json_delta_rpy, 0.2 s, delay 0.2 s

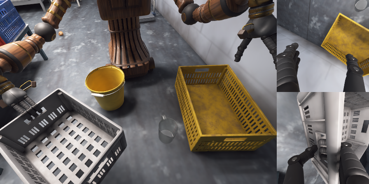R 660 -509 404, 43 42 -80, 57 55 60, 3, tips 0 -23 144, 23 -2 134, 0 -2 134, -23 -2 134. L 766 384 605, 41 18 -89, -88 -18 -44, 126, tips 0 76 145, 23 -74 147, 0 -74 147, -23 -74 147. Camera 1089 -108 915, -66 10 -74, 21 98 -5

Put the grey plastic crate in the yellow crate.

{"right": {"position": {"x": 0.0, "y": -0.2, "z": 2.5}, "grip": 0.00}, "left": {"position": {"x": 0.1, "y": 0.7, "z": 3.2}}}
